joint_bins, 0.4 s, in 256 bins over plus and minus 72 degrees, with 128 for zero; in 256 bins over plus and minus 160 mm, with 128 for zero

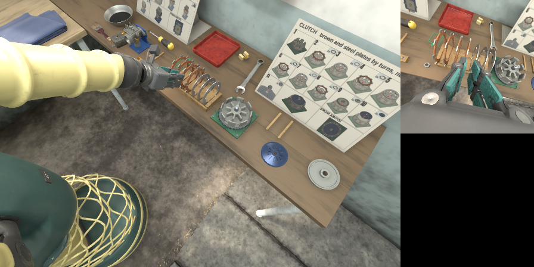R joints 160 7 24 121 80 21 102, 743 -57 169, 70 6 -71, 8 -100 -1, 14. Torso joints 430. Base. Camera 507 -465 691, 27 33 -91, 74 -67 -2

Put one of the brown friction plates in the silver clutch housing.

120 128 129 124 119 130 135 32 128 128 128 128
